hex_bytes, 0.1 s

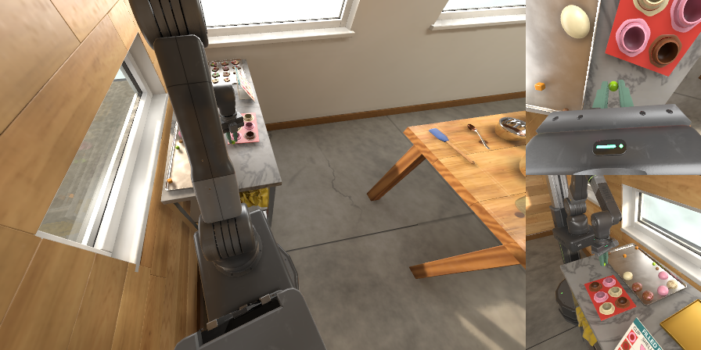R -139 608 614, -1 100 -1, 86 1 51, 18. Base. Camera 692, 0 83 56, 100 0 0

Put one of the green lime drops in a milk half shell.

86491D80B800800800DD8800800800
